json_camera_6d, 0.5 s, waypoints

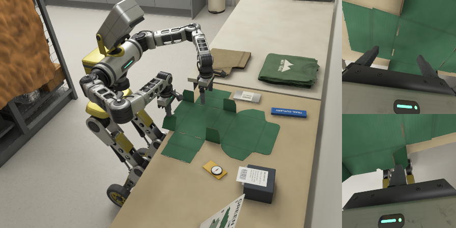R -11 -1 1577, 10 76 64, -43 61 -67, 0. L 188 -99 1650, 9 76 64, -43 61 -67, 104. Base. Camera 1889, -10 -76 -64
{"right": {"position": [-0.011, -0.001, 1.577], "rotation": [0.899, 0.209, -0.386, -0.428, 0.610, -0.667], "gripper": 0.000}, "left": {"position": [0.188, -0.099, 1.650], "rotation": [0.900, 0.212, -0.380, -0.426, 0.611, -0.667], "gripper": 0.104}, "base": [0.000, 0.000, 0.000]}

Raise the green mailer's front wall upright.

{"right": {"position": [-0.061, 0.011, 1.576], "rotation": [0.899, 0.212, -0.384, -0.429, 0.609, -0.667], "gripper": 0.000}, "left": {"position": [0.203, -0.044, 1.696], "rotation": [0.899, 0.208, -0.384, -0.426, 0.613, -0.666], "gripper": 0.108}, "base": [0.000, 0.000, 0.000]}
